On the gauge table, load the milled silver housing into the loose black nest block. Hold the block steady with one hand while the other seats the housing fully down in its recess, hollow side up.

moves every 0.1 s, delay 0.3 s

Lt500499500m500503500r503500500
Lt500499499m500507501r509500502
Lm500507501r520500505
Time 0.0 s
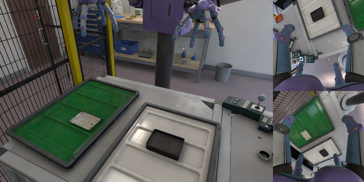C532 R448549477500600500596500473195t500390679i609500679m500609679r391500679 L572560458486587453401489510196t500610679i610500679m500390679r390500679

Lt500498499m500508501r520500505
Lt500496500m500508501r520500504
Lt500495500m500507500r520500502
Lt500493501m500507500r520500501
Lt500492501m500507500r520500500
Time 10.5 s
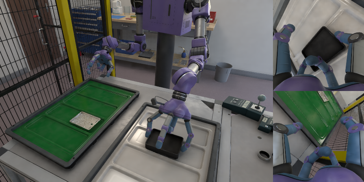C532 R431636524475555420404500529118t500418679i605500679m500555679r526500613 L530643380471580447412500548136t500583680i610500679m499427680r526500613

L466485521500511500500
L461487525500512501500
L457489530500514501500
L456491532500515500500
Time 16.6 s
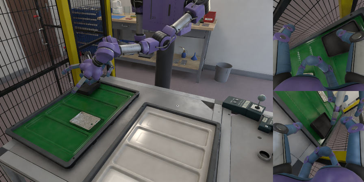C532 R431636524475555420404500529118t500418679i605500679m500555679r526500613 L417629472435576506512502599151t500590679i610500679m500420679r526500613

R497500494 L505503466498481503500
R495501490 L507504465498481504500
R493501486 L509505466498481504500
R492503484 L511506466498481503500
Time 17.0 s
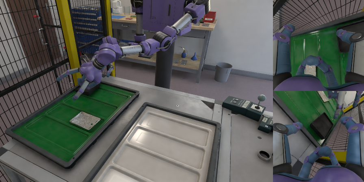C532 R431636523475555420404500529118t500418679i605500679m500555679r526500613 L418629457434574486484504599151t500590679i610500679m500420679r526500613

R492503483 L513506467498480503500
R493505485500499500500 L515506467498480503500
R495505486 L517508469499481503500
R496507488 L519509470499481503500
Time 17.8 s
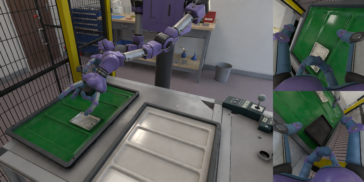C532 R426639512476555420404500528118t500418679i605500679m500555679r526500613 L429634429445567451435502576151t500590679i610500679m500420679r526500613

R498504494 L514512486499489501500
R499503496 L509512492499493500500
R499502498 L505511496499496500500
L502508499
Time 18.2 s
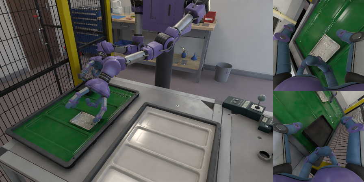C532 R425641508476555420404500528118t500418679i605500679m500555679r526500613 L437638420454565440421501561151t500590679i610500679m500420679r526500613

hold
R500500500
hold
hold
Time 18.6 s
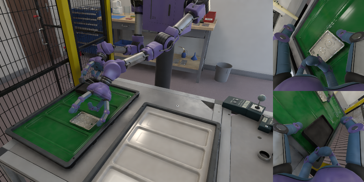C532 R424642507476555420404500528118t500418679i605500679m500555679r526500613 L439642418457564437418501557151t500590679i610500679m500420679r526500613

L500500500t500503500m500519499
hold
Lm500517500
hold
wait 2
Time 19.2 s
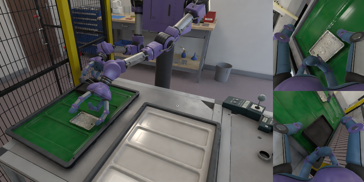C532 R424642507476555420404500528118t500418679i605500679m500555679r526500613 L439642418457564437418501557140t500592679i610500679m500433679r526500613

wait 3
L501501500
L502503499
L503505498
L502505498
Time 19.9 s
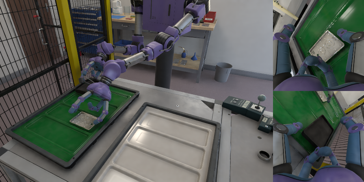C532 R424642507476555420404500528118t500418679i605500679m500555679r526500613 L439642418457564437418501557134t500593679i610500679m500440679r526500613

L501505499
L500505500
L500506500
L500506500
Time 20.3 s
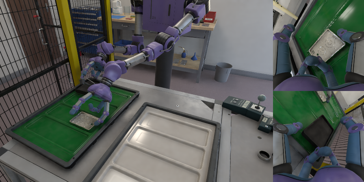C532 R424642507476555420404500528118t500418679i605500679m500555679r526500613 L440644418457564437418501557134t500593679i610500679m500440679r526500613

L500504500
L499503500
L499503500
L499503500m498501499
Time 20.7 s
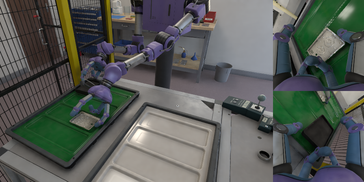C532 R424642507476555420404500528118t500418679i605500679m500555679r526500613 L440646418457564437418501557134t500593679i610500679m500440679r526500613

L500503501m497501499
L500503500m496500499
hold
L500503500m495498500
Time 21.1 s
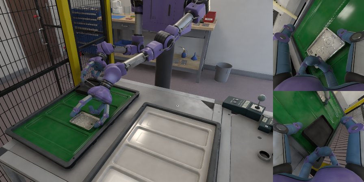C532 R424642507476555420404500528118t500418679i605500679m500555679r526500613 L439647418457564436418502557133t500593679i610500679m501441679r526500613

L500504500m495496501
L500500500t500505500m495495502
Lt500508500m495495503
Lt500505500
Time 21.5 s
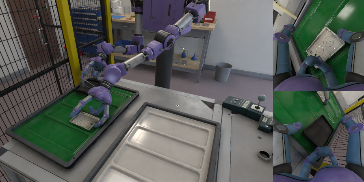C532 R424642507476555420404500528118t500418679i605500679m500555679r526500613 L439647418457564436418502557132t500593679i610500679m500441678r526500613

Lt500498500
Lt500494500m498496500
Lm500496499
Lt500489500m501511499
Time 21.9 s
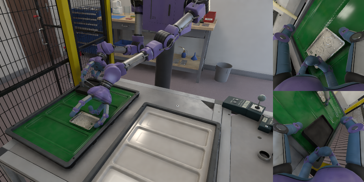C532 R424642507476555420404500528118t500418679i605500679m500555679r526500613 L439647418457564436418502557140t500600679i610500679m499440680r526500613

Lm500508503
L501501500
Lt500490500m499506502
Lt500488500
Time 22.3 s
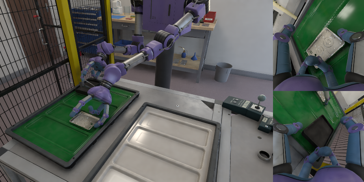C532 R424642507476555420404500528118t500418679i605500679m500555679r526500613 L439647418457564436418502557134t500594679i610500679m500440679r526500613

Lt500488501
Lt500488502
Lt500490503
Lt500491503
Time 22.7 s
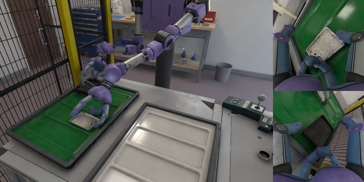C532 R424642507476555420404500528118t500418679i605500679m500555679r526500613 L439647418457564436418502557126t500587678i610500679m501442683r526500613

hold
hold
Rt500510500m500490500
Rm500492502
Rm500492502
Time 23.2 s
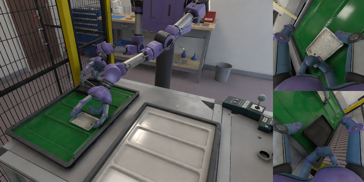C532 R424642507476555420404500528118t500418679i605500679m500555679r526500613 L439647418457564436418502557126t500586681i610500679m502440683r526500613

Rt500503500m500491501
Rt500504500m500488499
Rt500505500m500487499
Rt500506500m500486498
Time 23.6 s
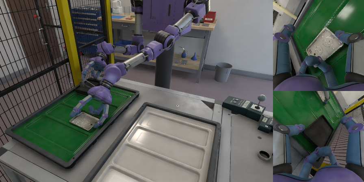C532 R424642507476555420404500528101t500426679i605500679m500547681r526500613 L439647418457564436418502557126t500586681i610500679m502440683r526500613

Rt500507500
Rt500509500
Rt500510500
Rt500512499
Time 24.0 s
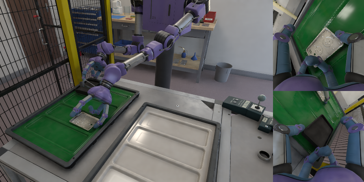C532 R424642507476555420404500528097t500426679i605500679m500543683r526500613 L439647418457564436418502557126t500586681i610500679m502440683r526500613

Rt500513499
hold
L501499499
L500494499
L499488502500502500500
L497483506500505501500
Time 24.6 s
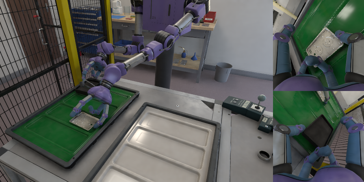C532 R424642507476555420404500528097t500428679i605500679m501544683r526500613 L439647418457564436418502557126t500586681i610500679m502440683r526500613

L495482511500508501500t500500497
L493483515500510500500t500501495
L491486518500513500500t500502494
L490487521500515500500t500501495
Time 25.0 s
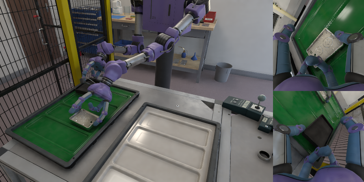C532 R424642507476555420404500528097t500428679i605500679m501545683r526500613 L438642419454564439421501561126t500585681i610500679m499439684r526500613

L490489524500517501500t500499500m501508500
L488489526500519501500t500496505m501508500
L489491527500520500500
L489490528501520500500
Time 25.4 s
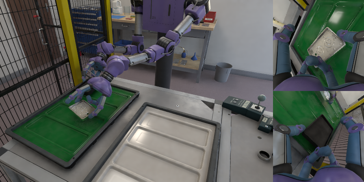C532 R424642507476555420404500528097t500428679i605500679m501545683r526500613 L434636428443564448434502575127t500590674i610500679m499443683r526500613

L489492529501519501500
L489493529501519501500
L491495530501520500500
L492496530501520500500
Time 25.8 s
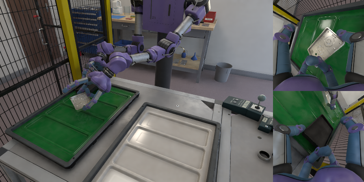C532 R424642507476555420404500528097t500428679i605500679m501545683r526500613 L430632440431564466457502590127t500590679i610500679m499444684r526500613

L493497531501520501500
L494498532501520501500
L496500533501520500500
L497501534501520500500
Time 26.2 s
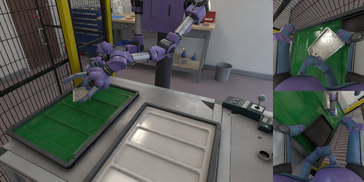C532 R424642507476555420404500528097t500428679i605500679m501545683r526500613 L426630454424564486483502599127t500590679i610500679m499443684r526500613

L498502534501520500500
L498504533501519500500
L499504530501518500500
L499504526501517500500
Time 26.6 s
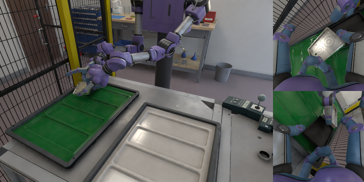C532 R424642507476555420404500528097t500428679i605500679m501545683r526500613 L424630468423564508511502599127t500590679i610500679m499443684r526500613

L499504522501515499500
L499504518501512499500
L499503515501509500500
L500503512500506500500
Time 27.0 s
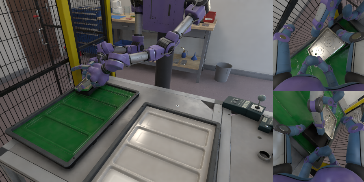C532 R424642507476555420404500528097t500428679i605500679m501545684r526500613 L424632481427563526536502593127t500590679i610500679m499443684r526500613

L500501509500504500500
hold
L500500501
hold
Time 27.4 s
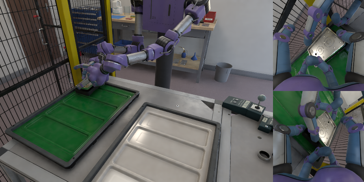C532 R424642507476555420404500528097t500428679i605500679m501545684r526500613 L423633487431564535546502589127t500590679i610500679m499443684r526500613

hold
L500501500501500501500
L499503499501499504500
L499505499501498505500
L500506499501498505500
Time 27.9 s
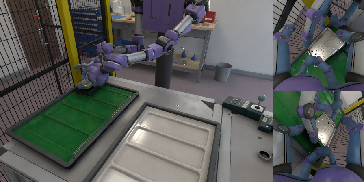C532 R424642507476555420404500528097t500428679i605500679m501545684r526500613 L423633488431564536547502588127t500590679i610500679m499443684r526500613

L500505499501499504500
L500505500
L500504500
L500504500
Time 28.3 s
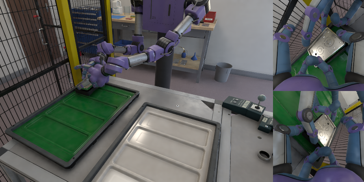C532 R424642507476555420404500528097t500428679i605500679m501545684r526500613 L423635488427559535545503589127t500590679i610500679m499443684r526500613

L500504500
L500503500
L500503500
L500503500t500491500
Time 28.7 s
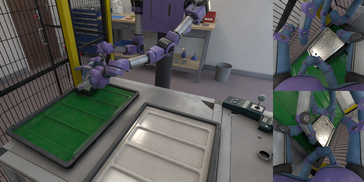C532 R424642507476555420404500528097t500428679i605500679m501545684r526500613 L423637488426557535545503589127t500590679i610500679m499443684r526500613

L500500500t500488499
Lt500486499
Lt500485500
Lt500487502
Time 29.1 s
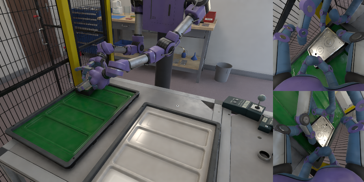C532 R424642507476555420404500528097t500428679i605500679m501545684r526500613 L423638488426557535545503589127t500590679i610500679m500443684r526500613

Lt500489503
Lt500490504
L500500499t500502503m500492500
Lt500509501m500480500
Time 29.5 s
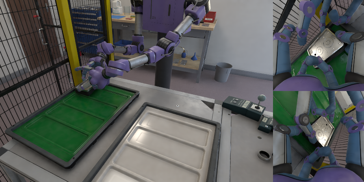C532 R424642507476555420404500528097t500428679i605500679m501545684r526500613 L423638488426557535545503589126t500585678i610500679m499440685r526500613

Lt500518497m500480500
Lt500528492m500482499
Lt500515494m500496499
Lt500495500m500497497
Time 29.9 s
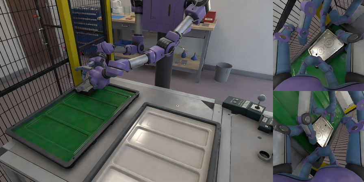C532 R424642507476555420404500528097t500429679i605500679m501545684r526500613 L423637488426557536545503589142t500591681i610500679m499429685r526500613

Lt500484503m501496497
Lt500485503m501496497
Lm501499497
hold
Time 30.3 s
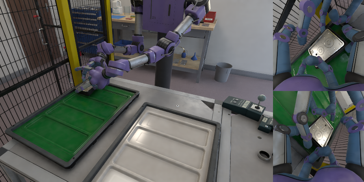C532 R424642507476555420404500528097t500429679i605500679m501545684r526500613 L423637488426557535545503589165t500604677i610500679m499420683r526500613

Lm500503498
hold
Lm500502499
hold
L500498500
L502493498500499500500
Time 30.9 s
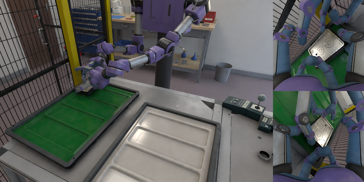C532 R424642507476555420404500528097t500429679i605500679m501545684r526500613 L423637488426557535545503589154t500593678i610500679m500420679r526500613

L503490494500498499500
L502492487499495496500
L500496481498493494500
L499499477497491493500
L498503476497490493500
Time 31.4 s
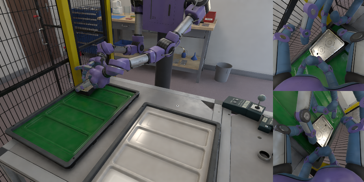C532 R424642507476555420404500528097t500429679i605500679m501545684r526500613 L424635487426558534544503590153t500593678i610500679m500420679r526500613

L498507479498491493500
L498508484499493495500
L499509491499496497500
L499508497499498498500
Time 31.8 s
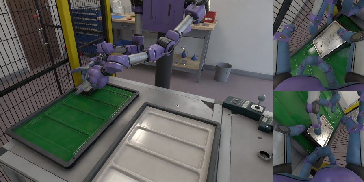C532 R424642507476555420404500528097t500429679i605500679m501545684r526500613 L423635477428565524533502594153t500593678i610500679m500420679r526500613

L500507500
L500505500
Lt500501501
L500504500t500505501
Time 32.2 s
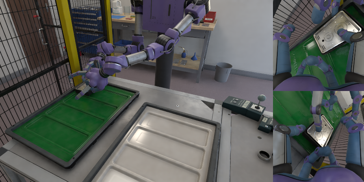C532 R424642507476555420404500528097t500429679i605500679m501545684r526500613 L423639473431570518527502596153t500593678i610500679m500420679r526500613

hold
Lt500507501
Rt500489500m500504500 Lt500507500
Rt500480499m500510500 Lt500506499
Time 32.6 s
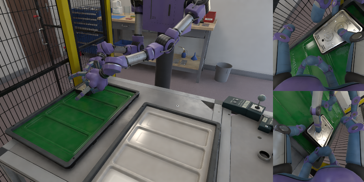C532 R424642507476555420404500528097t500429679i605500679m501545684r526500613 L423639472431570519527501596155t500595679i610500679m500420679r526500613

Rt500474498m500513500 Lt500502498
Rt500490499m500511499 Lt500497497
Rt500505501m499503498 Lt500493497
Rt500511501m499500498 Lt500489497
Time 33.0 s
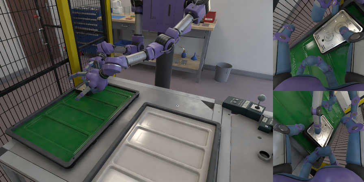C532 R424642507476555420404500528109t500420679i605500679m501548684r526500613 L423639473431570519526500596162t500602680i610500679m500420679r526500613

Rm499498498 Lt500487500
Rt500504500m499498497 Lt500490504
Lt500488506
Lt500486507
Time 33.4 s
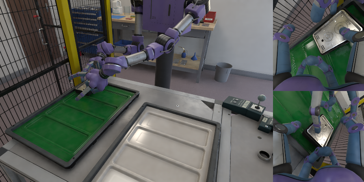C532 R424642507476555420404500528123t500414679i605500679m501556682r526500613 L423640473431570519526501596157t500597676i610500679m500420679r526500613

Lt500487506
Lt500496504
Lt500510500
Lt500522494
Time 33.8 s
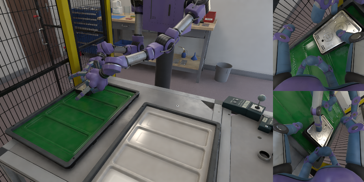C532 R424642507476555420404500528117t500418679i605500679m500554679r526500613 L423639473431569519527500596148t500588680i610500679m500420679r526500613

R500499502 L500504501t500521493
R502496506 L500498502t500513492
R504493511 L500489502t500507492
R505489516500499500500 L499481505498502499500t500494499
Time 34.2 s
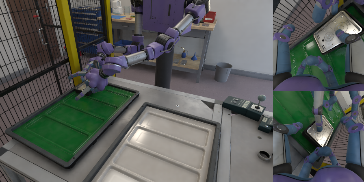C532 R424642507476555420404500528117t500418679i605500679m500554679r526500613 L423639472431569520527500596153t500593682i610500679m500420679r526500613

R506486521 L499481512498505496500t500489503
R507484525500498500500 L497484523498508494500t500487505
R509485526 L497491530498509492500t500492504
R507487524 L496497533498509491500t500496502
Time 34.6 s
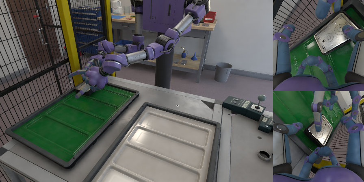C532 R426639512477555420404500528117t500418679i605500679m500554679r526500613 L423636474431570519528502596167t500607673i610500679m500420679r526500613

R506491519500499500500 L496505528499509492500
R505494514 L497514518499507494500
R503496509 L499519509
R501498505 L500520504500502499500
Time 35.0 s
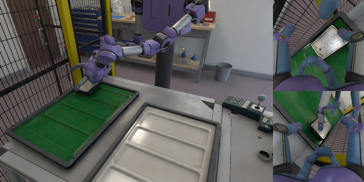C532 R429633522478555419404499526117t500418679i605500679m500554679r526500613 L422631485441577524539501592154t500594679i610500679m500420679r526500613

L500517501
L500513499500500500500
L501508500
L500504500
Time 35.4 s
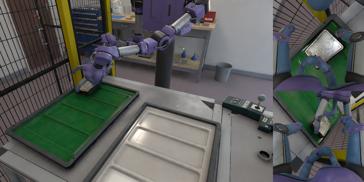C532 R430631526478555419403499526117t500418679i605500679m500554679r526500613 L422638490447581527545500589153t500593679i610500679m500420679r526500613

hold
hold
hold
Lt500489500m500518500
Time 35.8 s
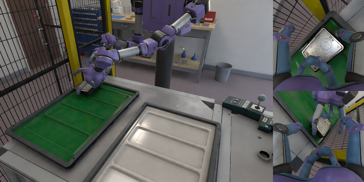C532 R430631526478555419403499526117t500418679i605500679m500554679r526500613 L422642490447581527545500589153t500593679i610500679m500420679r526500613

Lm500517500
Lm500516500
Lt500492500m500516500
Lt500488499m500516499
Lt500484499
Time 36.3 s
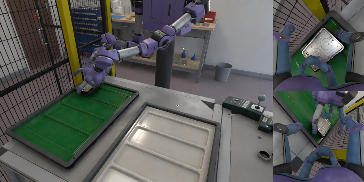C532 R430631526478555419403499526117t500418679i605500679m500554679r526500613 L422642490447581527545500589138t500587679i610500679m500429679r526500613

Lt500482500
Lt500481501
Lt500481502
hold
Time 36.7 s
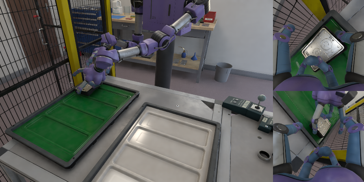C532 R430631526478555419403499526117t500418679i605500679m500554679r526500613 L422642490447581526545500589136t500585678i610500679m501429680r526500613

hold
hold
L500495499
L501489498
